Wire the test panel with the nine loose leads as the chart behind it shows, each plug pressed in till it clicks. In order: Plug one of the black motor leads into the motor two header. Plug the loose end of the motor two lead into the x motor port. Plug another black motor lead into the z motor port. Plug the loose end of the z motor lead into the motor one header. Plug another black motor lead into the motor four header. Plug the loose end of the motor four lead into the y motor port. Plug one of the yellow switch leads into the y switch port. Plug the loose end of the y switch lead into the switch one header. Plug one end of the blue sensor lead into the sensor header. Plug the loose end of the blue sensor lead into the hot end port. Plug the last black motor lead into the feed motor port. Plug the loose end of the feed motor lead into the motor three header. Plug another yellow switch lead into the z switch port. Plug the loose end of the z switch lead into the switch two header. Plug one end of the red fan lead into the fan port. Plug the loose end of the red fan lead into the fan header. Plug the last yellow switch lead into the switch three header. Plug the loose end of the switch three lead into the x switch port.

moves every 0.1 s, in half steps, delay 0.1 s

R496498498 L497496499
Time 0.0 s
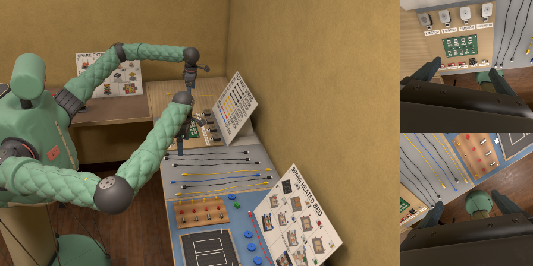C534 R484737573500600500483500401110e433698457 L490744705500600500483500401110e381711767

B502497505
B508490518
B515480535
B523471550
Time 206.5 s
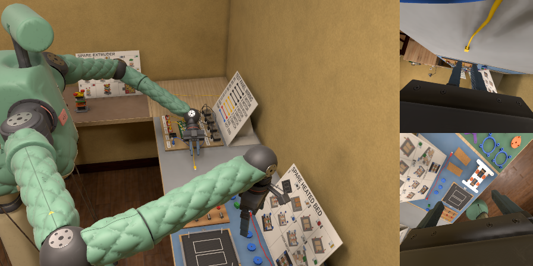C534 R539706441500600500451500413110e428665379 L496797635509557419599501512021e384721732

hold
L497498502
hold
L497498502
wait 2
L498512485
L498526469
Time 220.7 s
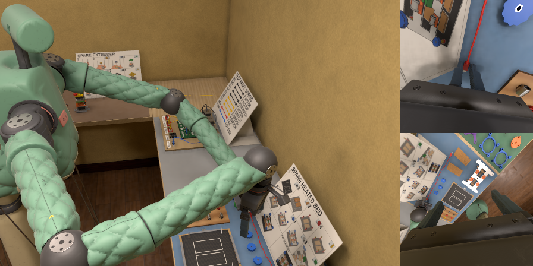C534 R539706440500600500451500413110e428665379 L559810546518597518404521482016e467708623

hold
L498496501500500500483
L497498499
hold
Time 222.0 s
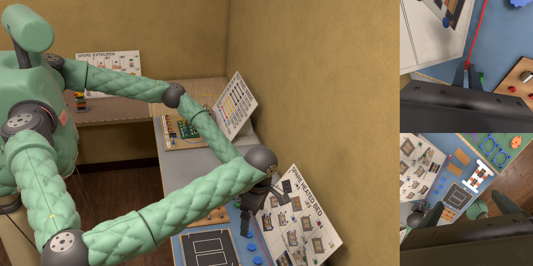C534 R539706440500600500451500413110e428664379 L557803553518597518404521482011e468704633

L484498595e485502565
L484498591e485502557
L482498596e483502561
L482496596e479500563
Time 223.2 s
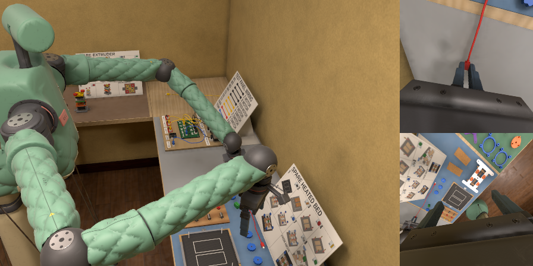C534 R539706441500600500451500413110e428665379 L548802612518597518404521483011e453697682

L484498591e473502541
L485504581e477506532
L490514557
L495526535
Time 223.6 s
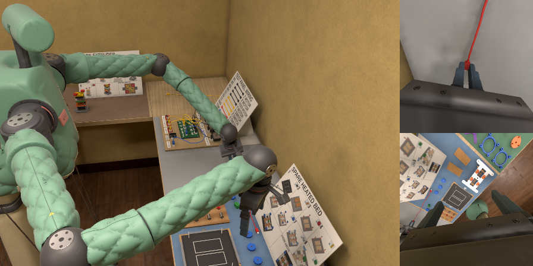C534 R539706441500600500451500413110e428665379 L545803630518597518404521483011e445695693

L496530514
L498522504500500500510
L497510499500500500506
hold
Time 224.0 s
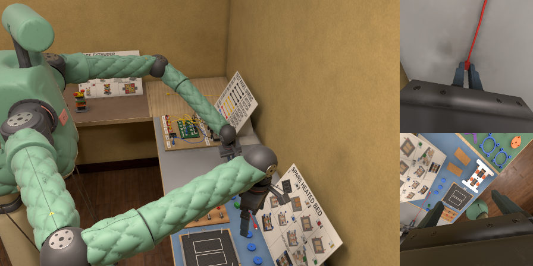C534 R539706440500600500451500413110e428665379 L545809635518597518404521483011e444698694

hold
hold
hold
L498494501
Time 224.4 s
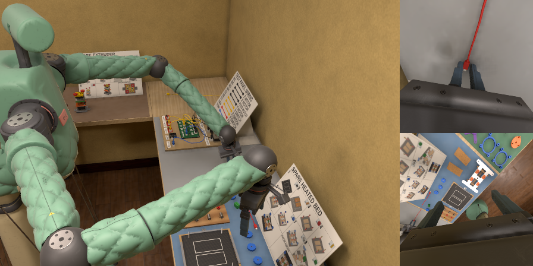C534 R539706441500600500451500413110e428665379 L545809635518597518404521483017e444698694

L495478499
L491458493503500501506
L492452486521496508500e538474454
L494460482543492519500e573476399
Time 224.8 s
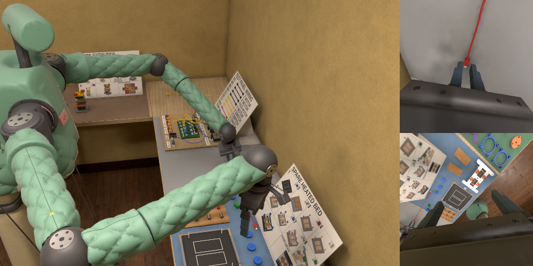C534 R539706441500600500451500413110e428665379 L544804634517596520404521483017e444696695

L499472475560490527500e589488355
L503480477567490530500e588506330
L503482477567492530500e573520327
L504480479560494527500e559530331
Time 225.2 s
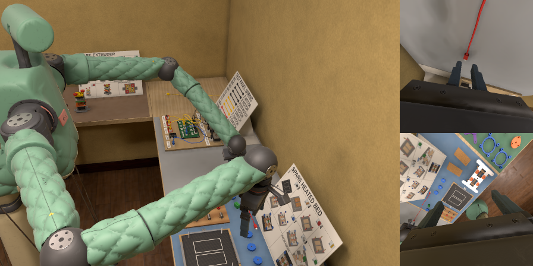C534 R539706440500600500451500413110e428665379 L544799629497581558402509483023e458692673

L501482481549496520500
L502484483536498514500
L499488491521500508500
L498494497
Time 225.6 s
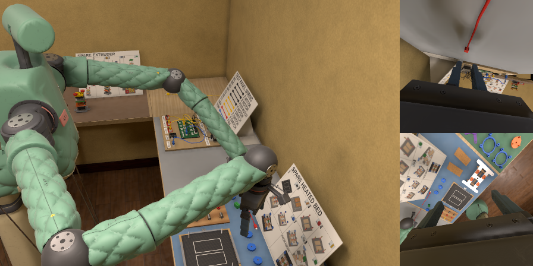C534 R539706441500600500451500413110e428665379 L546797625486558580402501482023e467695648

hold
hold
hold
hold
hold
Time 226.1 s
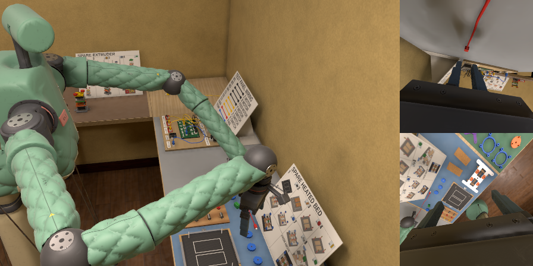C534 R539706441500600500451500413110e428665379 L546796625486557581402500482023e467696645

L495496503
hold
hold
hold
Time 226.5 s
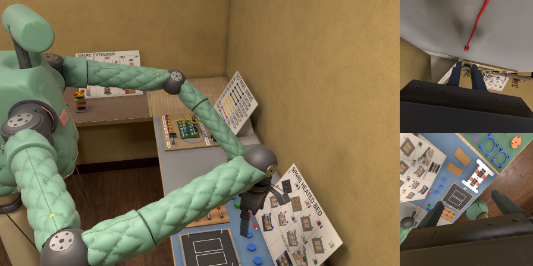C534 R539706441500600500451500413110e428665379 L545796625486557581402500482023e467695646

hold
L496512516
L495528535498498501500
L495542547
L496546544499498498500
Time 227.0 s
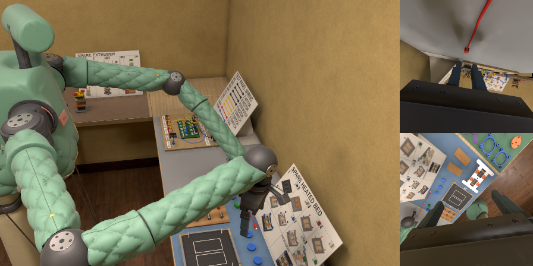C534 R539706440500600500451500413110e428665379 L545799628485557581402500482023e466698647

L494544534
L494536522
L496516509
hold
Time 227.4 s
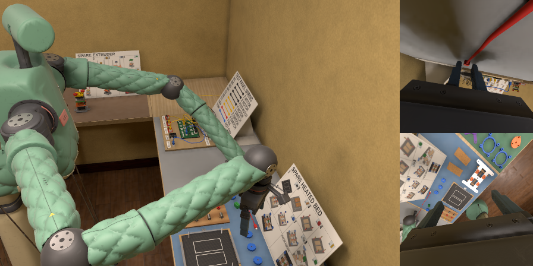C534 R539706441500600500451500413110e428665379 L545809635485557580402500481023e465704648

hold
L497500502498500501477
hold
hold
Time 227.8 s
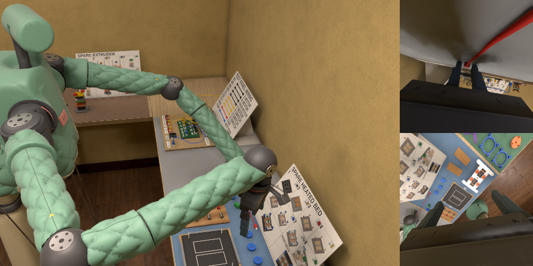C534 R539706440500600500451500413110e428665379 L545809635485557580402500481020e465704648

hold
hold
hold
L491472505e506488490
L484442509496496498500
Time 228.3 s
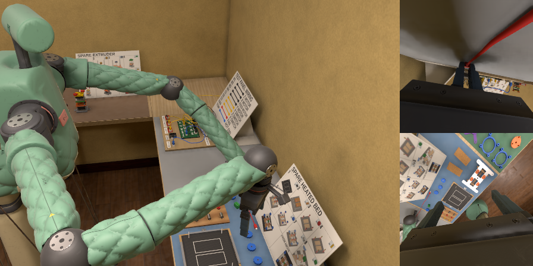C534 R539706441500600500451500413110e428665379 L545809635485557580402500481010e465704648

L477408516486486496500
L465392523476474495500
L458384532467466491500e470438603
L448390538464462486500e457444616
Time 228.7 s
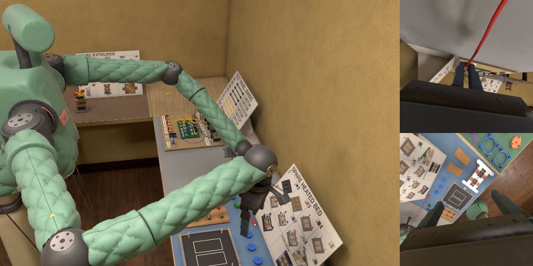C534 R539706441500600500451500413110e428665379 L540791638478567571405501470010e463692662

L436408545462458483500e441460625
L425428553460454479500e425468632
L418450558461454477500e408472635
L413466558461454474500e398488630
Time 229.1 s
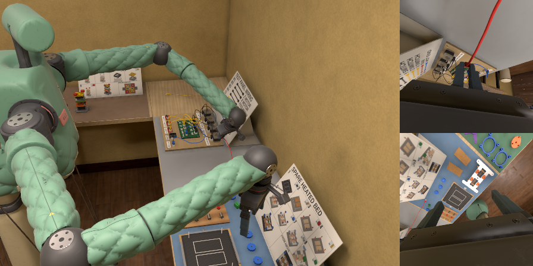C534 R539706441500600500451500413110e428664379 L527774648472586542418501443010e449680692

L411478557465454472500
L412484556467454468500
L412490556471456466500
L414490555474456464500
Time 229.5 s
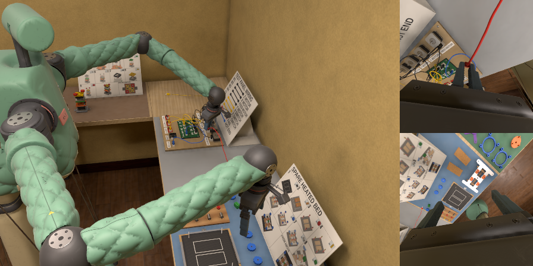C534 R539706441500600500451500413110e428664379 L509770659484598513440501420010e422678721

L411492557477454460500e349510586
L410492555480456458500e341502577
L404496558484456456500
L401502556486456457500
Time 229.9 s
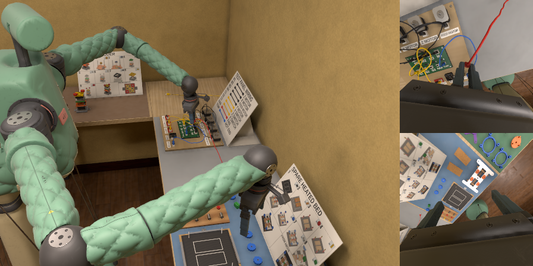C534 R539706441500600500451500413110e428664379 L490768671512599497470501405010e387678741

L401512556492456458500
L403528552495460459500
L412552544498462462500
L424576533500466465500
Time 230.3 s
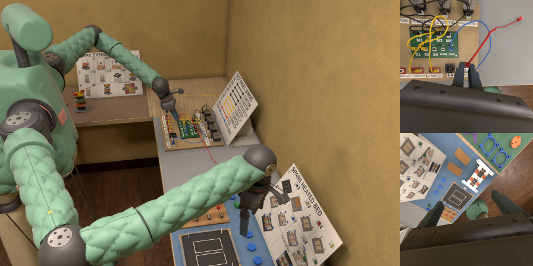C534 R539706441500600500451500413110e428665379 L470772682542591500500500400010e351680750

L443590522503474473500
L461596513503482482500
L479584508501490490500e526526496
L490564503e530522496
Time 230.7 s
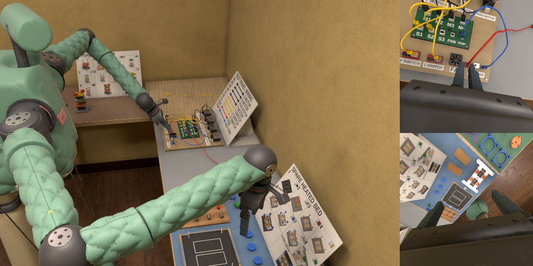C534 R539706441500600500451500413110e429665379 L459792686556582510517500402010e341685750

L497536502
L496516500
hold
hold
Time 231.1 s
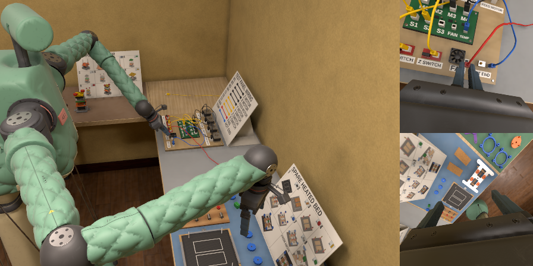C534 R539706441500600500451500413110e429665379 L459799686557582510518499402010e343688749

L498498501
hold
hold
L500500500
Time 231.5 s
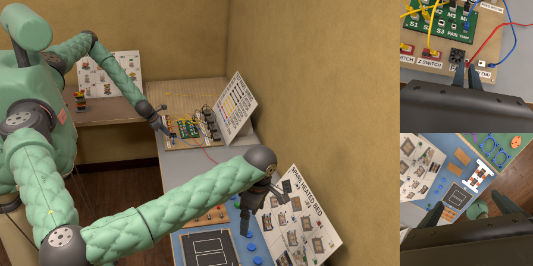C534 R539706441500600500451500413110e429665379 L459799686557582510518499402010e343688749

hold
L500498500
hold
hold
L510500501502500499500
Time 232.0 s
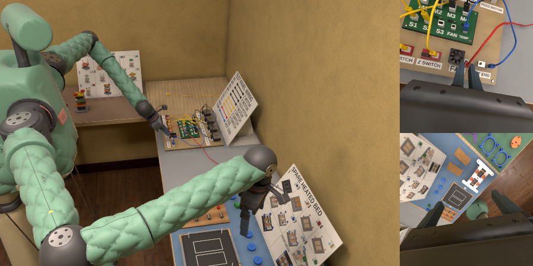C534 R539706441500600500451500413110e429665379 L459799686557582510518499402010e344688749

L518504503
L515510503
L505514501
L500514500
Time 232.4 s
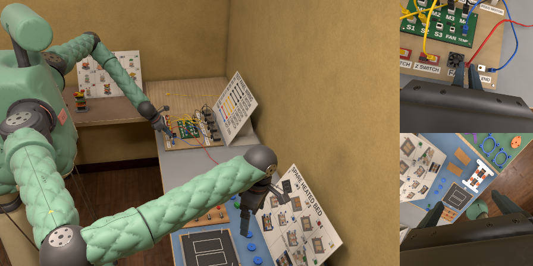C534 R539706441500600500451500413110e429665379 L462801687557581511518500402010e346690749

L497512502
L495510508
L494510510
L496510500501500502500
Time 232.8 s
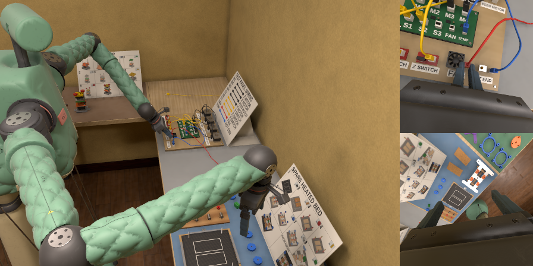C534 R539706441500600500451500413110e429665379 L462803687558581510518500402010e347691749

L498512492
L496514498
L494514506
L493514504
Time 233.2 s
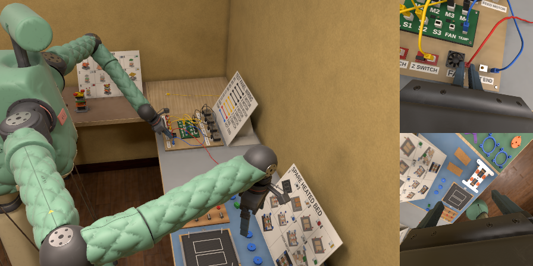C534 R539706441500600500451500413110e429665379 L462804687558581511518501402010e348692749

L494516501
hold
hold
L496506500
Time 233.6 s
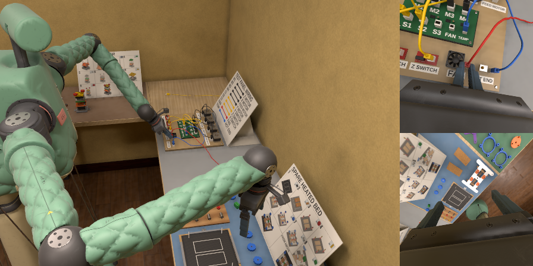C534 R539706440500600500451500413110e429665379 L462804687559580511518500402010e348692749

L496498500
L496496500
hold
hold
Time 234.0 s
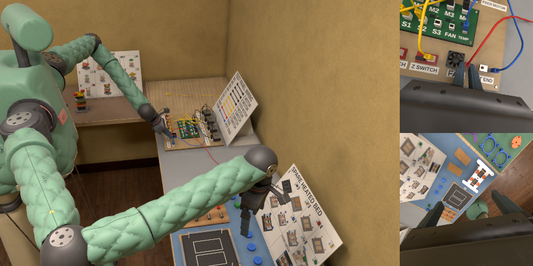C534 R539706441500600500451500413110e429665379 L462804687557581511518500402010e347691749

hold
L497496499
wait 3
L497496499500500500511
hold
